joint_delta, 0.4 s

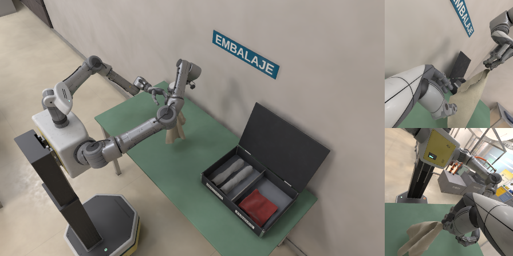R joints 93 36 -57 54 126 -112 -88, 686 -121 421, 0 0 -100, -75 66 0, 0, tips 18 47 134, 26 55 136, 7 48 134, -11 51 131. L joints 88 46 -122 81 55 46 110, 699 37 282, -42 -85 -31, -88 47 -8, 35, tips 14 -25 134, 25 -76 135, 7 -77 135, -11 -77 131. Torso joints 792. Base. Camera -143 -1110 1603, 47 47 -75, 72 -69 2

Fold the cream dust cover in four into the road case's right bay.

R521496479503526473460500t503525487i494481492m499495497r500501500 L467505515495549511536500t500500500i500500501m500500500r500500500 B500500500
